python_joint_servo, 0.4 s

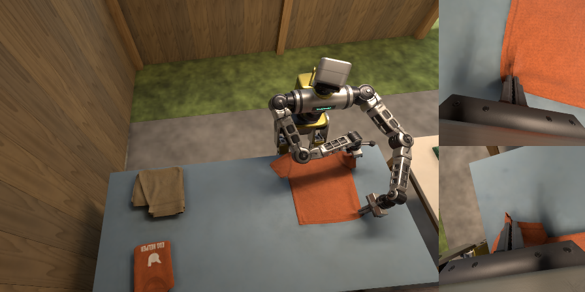R joints 60 -14 -89 92 -125 77 14, 244 230 57, 0 37 -93, 100 0 0, 4. L joints 69 32 -79 58 -80 68 -72, 567 161 29, 3 -45 -89, -100 0 -4, 3. Torso joints 407. Base. Camera 923 -531 1426, -52 -2 -85, 8 99 -6
right.servo_j([1.041, -0.247, -1.562, 1.605, -2.176, 1.347, 0.241])
right.gripper.move(0.004)
left.servo_j([1.201, 0.552, -1.378, 1.010, -1.394, 1.187, -1.251])
left.gripper.move(0.003)
torso.move(0.407)
base.move(0.000, 0.000, 0.000)

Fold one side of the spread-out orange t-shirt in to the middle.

right.servo_j([1.055, -0.077, -1.482, 1.866, -2.188, 1.309, 0.278])
right.gripper.move(0.005)
left.servo_j([1.295, 0.532, -1.471, 1.138, -1.553, 1.205, -1.026])
left.gripper.move(0.000)
